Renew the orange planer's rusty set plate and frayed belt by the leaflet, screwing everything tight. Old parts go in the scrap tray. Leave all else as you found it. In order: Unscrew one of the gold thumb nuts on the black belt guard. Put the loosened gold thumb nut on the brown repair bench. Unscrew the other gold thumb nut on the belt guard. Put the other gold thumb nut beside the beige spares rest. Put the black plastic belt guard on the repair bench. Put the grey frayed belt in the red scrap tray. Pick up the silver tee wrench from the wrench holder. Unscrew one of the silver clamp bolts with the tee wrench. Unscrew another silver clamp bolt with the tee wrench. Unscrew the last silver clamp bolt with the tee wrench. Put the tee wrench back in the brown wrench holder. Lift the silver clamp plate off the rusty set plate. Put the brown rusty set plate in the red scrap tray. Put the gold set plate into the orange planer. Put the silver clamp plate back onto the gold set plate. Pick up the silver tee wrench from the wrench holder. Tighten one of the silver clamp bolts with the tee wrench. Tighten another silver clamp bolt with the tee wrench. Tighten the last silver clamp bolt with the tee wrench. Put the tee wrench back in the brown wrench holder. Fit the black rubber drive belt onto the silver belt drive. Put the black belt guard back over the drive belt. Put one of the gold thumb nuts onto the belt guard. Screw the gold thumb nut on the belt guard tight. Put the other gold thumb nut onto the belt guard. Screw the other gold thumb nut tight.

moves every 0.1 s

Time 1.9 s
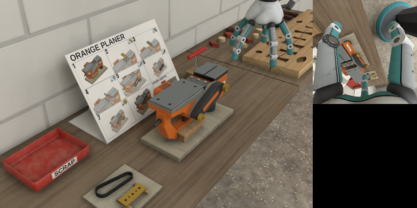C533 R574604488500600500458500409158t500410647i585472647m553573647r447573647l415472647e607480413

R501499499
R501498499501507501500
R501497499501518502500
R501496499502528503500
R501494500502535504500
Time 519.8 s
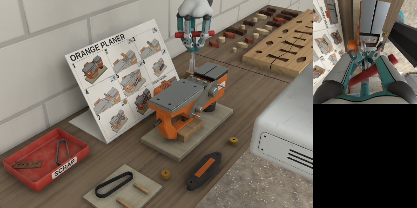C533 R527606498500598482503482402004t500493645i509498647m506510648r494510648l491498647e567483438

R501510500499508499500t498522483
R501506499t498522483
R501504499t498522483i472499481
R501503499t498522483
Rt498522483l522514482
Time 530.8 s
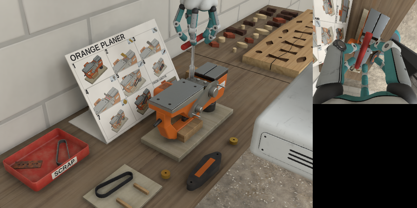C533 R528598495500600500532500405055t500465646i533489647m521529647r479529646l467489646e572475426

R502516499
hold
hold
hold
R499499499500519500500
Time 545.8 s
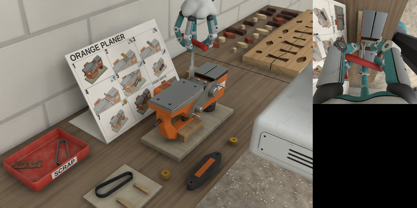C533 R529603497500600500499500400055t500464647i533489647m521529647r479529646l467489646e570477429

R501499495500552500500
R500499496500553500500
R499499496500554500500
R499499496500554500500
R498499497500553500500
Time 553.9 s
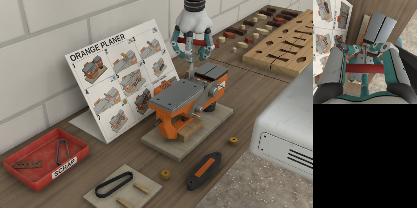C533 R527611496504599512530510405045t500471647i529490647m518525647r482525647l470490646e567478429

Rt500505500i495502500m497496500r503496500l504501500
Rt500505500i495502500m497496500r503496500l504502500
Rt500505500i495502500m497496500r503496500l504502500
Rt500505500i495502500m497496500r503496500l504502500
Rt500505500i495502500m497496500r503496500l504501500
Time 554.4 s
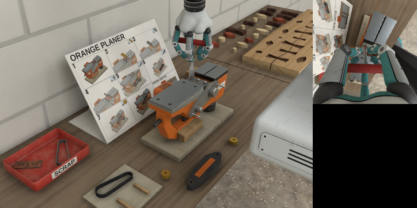C533 R527611496504599512530510405030t500478647i522493647m514519647r486519647l476492646e567478429

Rt500505500i495502500m497496500r503496500l504501500
Rt500505500i495502500m497496500r503496500l505501500
Rt500505500i495502500m497495500r503496500l505501500
Rt500505500i494501500m497495500r503496500l505501500
Rt500505500i494501500m497495500r504496500l505502500
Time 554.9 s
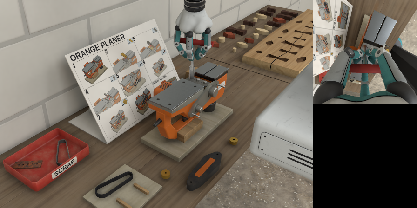C533 R527611496504599512530510405016t500486647i515496647m510513647r490514647l482494647e567478429

Rt500505500i494502500m496495500r504496500l505502500
Rt500505500i494502500m496495500r504495500l505502500
Rt500500499i492503501m496495500r503495500l505502500
Rt500499499i495502501m499498499r501499499l506502500
Ri498501497l506502499
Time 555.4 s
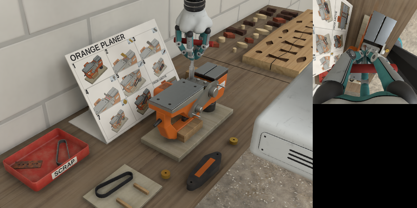C533 R527611496504599512530510405008t500488647i510496651m506509649r493510648l488496648e567478429

Rt500504498i492503495m496494496r504495496l504501497
Rt500512494i480507487m489484489r511484490l515505489
Rt500519489i470510479m483476480r517476481l525508481
Rt500522486i466512474m481474476r519474477l529510477
Rr519474476
hold
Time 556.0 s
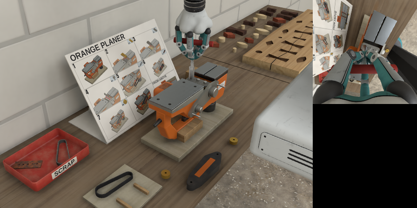C533 R527611496504599512530510405004t500490646i508497649m505507647r494508647l489497647e567478429

hold
Ri467512473l528509478
R501499500500501500500
R501499500500514500500
R500499500500532500500
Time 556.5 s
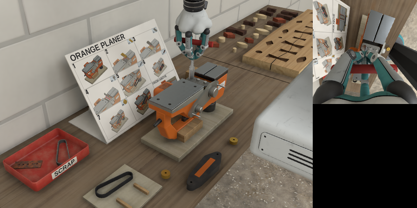C533 R527611496505599511522510403004t500490646i508497649m505507647r494508647l490496647e566478430

R500499500500545500500
R500499500500550501500
R500499500500553501500
R501499501500556500500
R501499501500557500500
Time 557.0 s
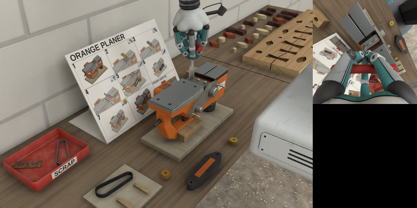C533 R527611496512599501428510431003t500490646i508497649m505507647r494508647l489496647e564481433

R501499501500558500500
R501499501500558500500
R501499501500558500500
R502499501500558500500t500521485i466510473r518473476l527509479
R503499500500558500500
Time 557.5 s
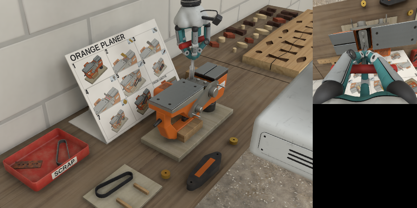C533 R527611497507599490405510530003t500490646i508497649m505507647r494508647l489496647e564483437

R502499500500558500500
R502499500500558500500
R502499500500555500500
R502499499500550500500
R502499499500542500500
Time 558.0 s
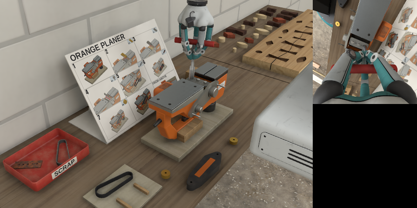C533 R527611497496599489474510596004t500490646i508497649m505507647r494508647l490496647e567482437

R502499499500532500500
R502499499500526500500t499522485i466511472m483475477
R502499499500524500500
R502499499500523500500
R502499499500523500500
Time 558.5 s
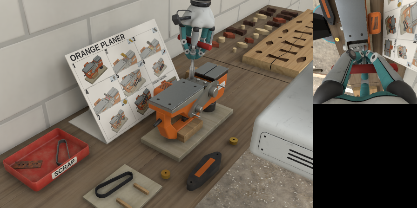C533 R527611497491599492521510597003t500490647i508497649m505507647r494508647l490497647e569481436

R502499499500523500500r517473475l526509480
R502499499500523500500
R502499499500524499500t499522485l526508481
R502499499500524499500
R502499499500524499500
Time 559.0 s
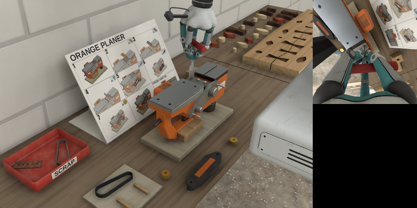C533 R527611497488599496559511580003t500489647i508496649m505507647r495508647l489497647e570479434

R502499499501524500500t499523484i465512471m483476478r516473476l526506481
R502499499501525499500
R502499499500525499500
R501499499500525499500t499523484i465513471m482477478r515474477l526504482
R502499498501525499500t499524483l526500482
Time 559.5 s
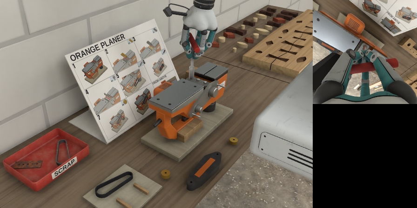C533 R527611497486599500585512551003t500488647i508495650m507505647r497508646l490502646e571478432

R501499498501525498500m481479479r512473478l526495484
R501499498500525498500
R501499499500520498500t499524483i465515470m480480479l526494484
R501499499500511499500
R501499499500504499500t499525483i465516470m480477476r516475477l526494484
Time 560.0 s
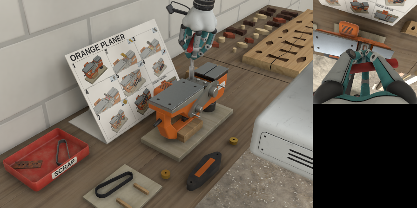C533 R527611497488599505597511520003t500488647i508494650m507505647r497508646l490500646e571477431

hold
Ri465517469l526492484
R501499499500494499500
R501498499500481499500
R501494499500478499500t499525482i465518469l526491484
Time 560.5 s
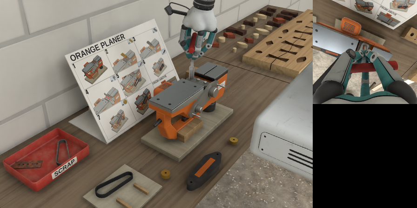C533 R527611496488599504594511532003t500488647i508495650m507505647r497507646l490499646e571478431

R501487500500486499500
R501478503500494499500
R502469508500500500500
R505471521500505500500t499525482i466519469r517476477l526491484
R508482538500508500500
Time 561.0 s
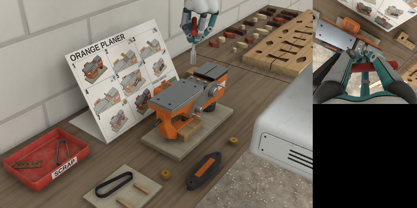C533 R528600501488599503590510542003t500488647i508495650m507505646r496507646l490498646e573475428

R510494549500511500500
R510498553500512500500
R510498552500512500500t499525482i466520469
R511498551500512500500
R511497550501512500500
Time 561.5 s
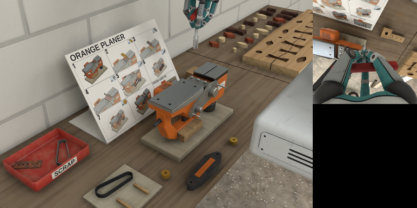C533 R533599528489599504597510522003t500488647i508495650m507505647r496507646l490498646e572485444

R510498551501511500500
R510500551501511500500t499525482i466521469
R510503551501511500500
R509511546501511500500
R508524539501509500500
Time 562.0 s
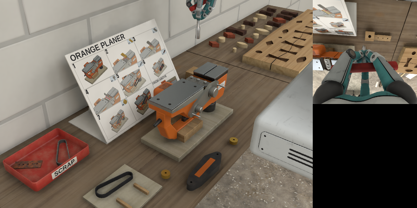C533 R538602558491599506600510500003t500488647i508495650m506505647r496507646l490498646e571501461

R506536528501507500500t499526481i466522468
R503545515t499526481r518476476
R501549505t499526482
R500549500501501500500
R500541499t499526481i466523467
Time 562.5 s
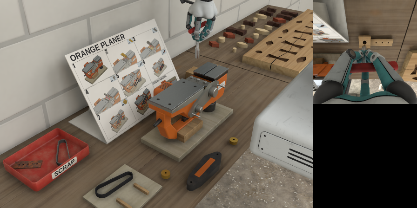C533 R539627564491599507599509494003t500488647i508495650m506505647r496507646l490498646e570519471

R500529498t499526481
R500515498t499526481
Rt499526481l526492484
R500499498t499525482i467512473r520476475l521508486
Rt499525482r521476475l521509486
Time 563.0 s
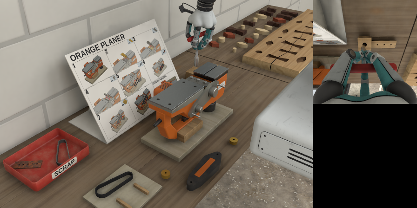C533 R539634564491599507599509494003t500489647i507496649m505506646r494508647l491490647e570523473

Rt499525482l521510485
Rt500522485r521475474l522510484
hold
R500497498
Rl522511485
R499498499
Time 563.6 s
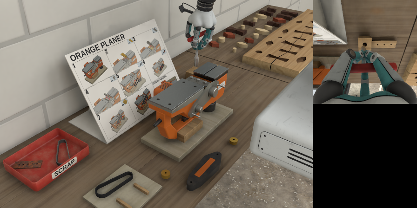C533 R539633564491599507599509494003t500489647i507496649m505506646r494508647l490491647e569523472

hold
Rt500523485r522475474l521512485
R501499498r522475473
R501503499502500501500l521513485
R501508499504500501500
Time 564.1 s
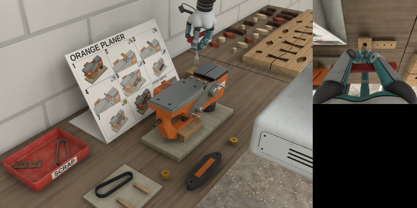C533 R539634564491599508599510494003t500489647i507496649m505506646r495508647l490492647e569523473

R501512499504500500500
R501513499503500500500l520514485
R500510500
R500507499501500500500
hold
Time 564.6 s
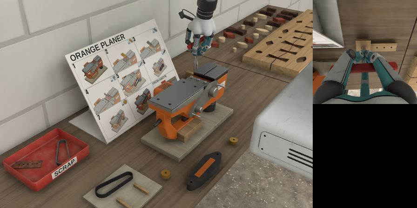C533 R539640565490599513599511495003t500489647i507496649m505506646r495508647l490492647e569525473

Rt500522485l519515486
hold
hold
R500503499r522474472l518516486
R499503499
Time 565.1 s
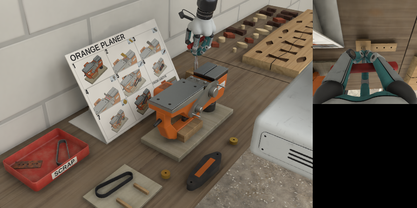C533 R539640565490599513599511495003t500489647i507496649m505506647r495508646l490493647e569525473

hold
R500503497l517517486
R501503496
R502503496
R503503497
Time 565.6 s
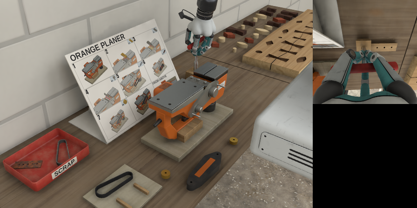C533 R539640565490599513599511495003t500489647i508496649m506506647r495508646l490493647e569524473

R503503498
R502502499l517518486
R501502500
R500503500
hold
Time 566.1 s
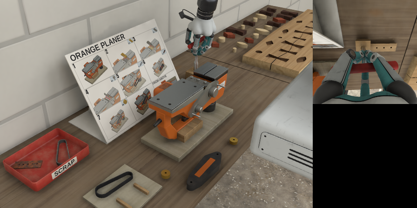C533 R539640565490599513599511495003t500489647i508496649m506506647r495508646l490493647e569525473

R500503498l517519486
R500503497
hold
hold
hold
R499502498r521475474l530501478
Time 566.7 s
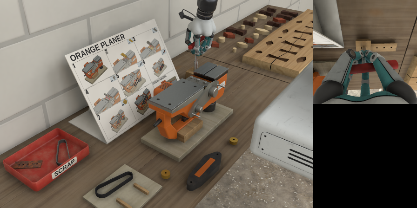C533 R539640565490599513599511495003t500489647i508495649m506505646r497509646l489504646e569525473

R498502499r516474477l529500478
R498502498
R499502497
R500502496
R501502496
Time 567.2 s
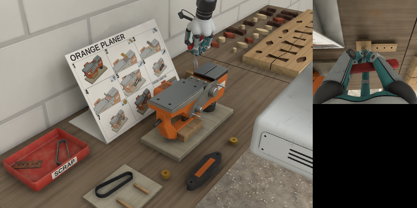C533 R538640565490599513599510495003t500489647i508495650m507505646r498508646l489503646e569525473

R502502496
R502502496
R503502497
R503502498
R503502499
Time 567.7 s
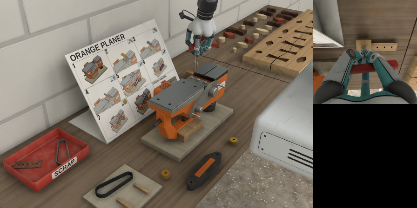C533 R539640564490599514599511495003t500488647i508495650m507505646r498508646l489502646e569524473

hold
R502502500
R502502500
R501502500
R501502500
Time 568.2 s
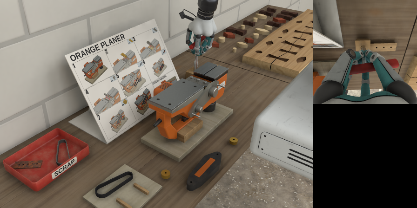C533 R539640565490599513599511495003t500488647i508495650m507505646r498508646l489502646e569525473

R500502500
R499502499
R498502498
hold
R500502497
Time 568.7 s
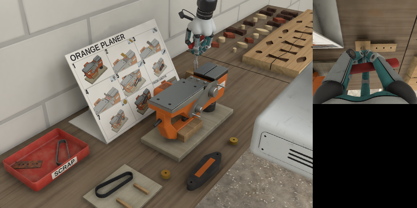C533 R539640566490599513599510495003t500488647i508495650m507505646r498508646l489502646e569526473

R501502496
R501502496
hold
hold
R500495498
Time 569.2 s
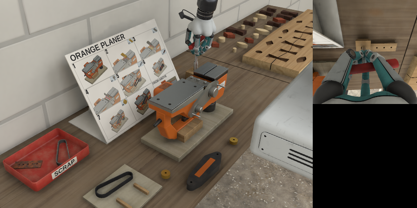C533 R539640565490599513599511495003t500488647i508495650m507505646r498508646l489502646e569525473

R500487498
R501481498
R501480498
R501487498
R500494499
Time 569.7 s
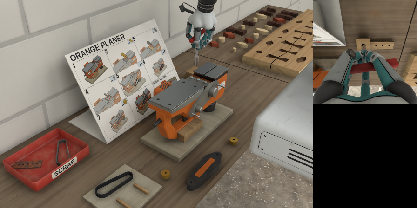C533 R539633564490599513599510495003t500488647i508495650m507505646r498508646l489502646e570520471

hold
hold
R501504498500504500500t500523484
R501509498500509501500
R501513498500511501500
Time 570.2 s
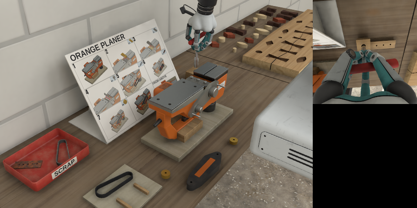C533 R539636565491599514598511486003t500488647i508495650m507505646r498508646l489502646e569521472

R501513498501509501500
R500511498501505500500
R500507499500502500500
R500503499
hold
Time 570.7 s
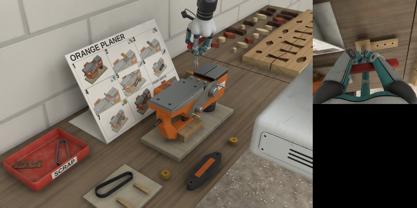C533 R539640565491599515597512480003t500488647i508495650m507505646r498508646l489502646e569524473

hold
hold
R499502499
R499502498
R500502497
R501502496
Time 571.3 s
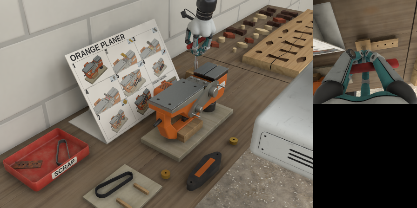C533 R539640565492599515597511480003t500488647i508495650m507505646r498508646l489502646e569524473

R502502497
R502502498
R503502499
R502502500
R501502500
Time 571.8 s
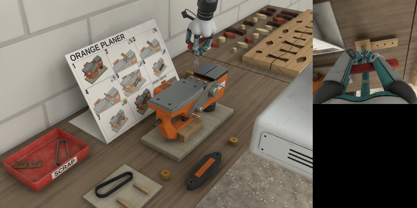C533 R539640565491599515597512480003t500488647i508495650m507504646r498508646l489502646e569524473

R500502500
R500502499
R500502498
R500502497
hold
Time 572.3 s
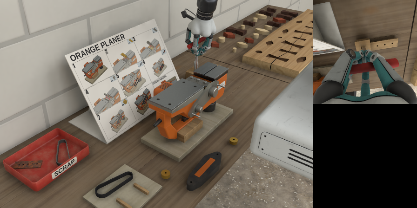C533 R539640565491599515597511480003t500488647i508495650m507505646r498508646l489502646e569524473

hold
hold
R499502498
R498502499
R498502498
R499502497
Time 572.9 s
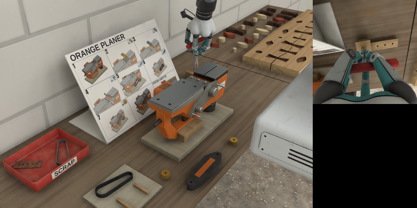C533 R538640565492599515597511480003t500489647i508495650m507505646r498508646l489502646e569524473

R500502496
R501502496
R502502496
R503502497
R503502498
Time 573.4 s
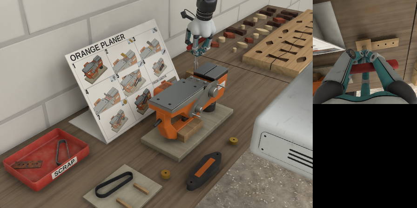C533 R539640564491599515597511480003t500488647i508495650m507504646r498508646l489502646e569523472

R503502498
R503502499
R503502500
hold
R502502500
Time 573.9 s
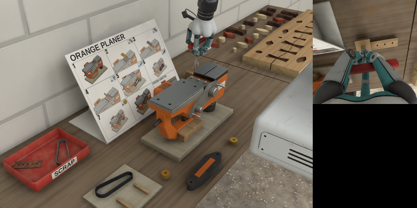C533 R540640564491598515597512480003t500488647i508495650m507504646r498508646l489502646e569523473

R501502500
R500502500
R499502500
hold
R499502499
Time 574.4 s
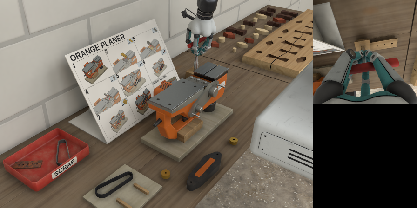C533 R539640565491599515597512480003t500488647i508495650m507504646r498508646l489502646e569525473

R499502498
R500502497
R501502496
hold
hold
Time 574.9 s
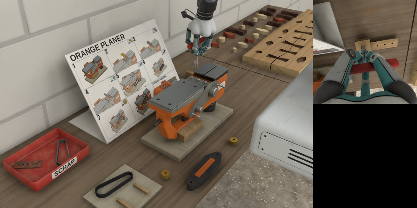C533 R539640565491599515597511480003t500488647i508495650m507504646r498508646l489502646e569524473

hold
R500495498
R500487498
R500481498
R501480498
R501487498
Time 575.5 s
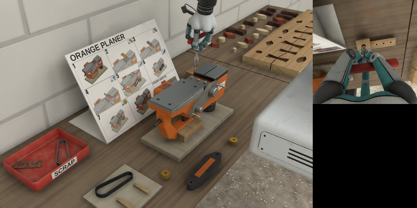C533 R539634564491599514597511480003t500488647i508495650m507504646r498508646l489502646e569520471

hold
hold
Rt500524484
R500499499
R500504498
R501509498500501500500
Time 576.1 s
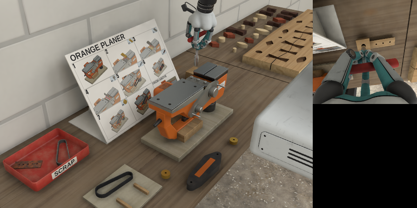C533 R539634564491599514597511480003t500488647i508495650m507504646r498508646l489502646e569520471

R501513498
R500513499
R500511499
R500507499
R501502499501501501500
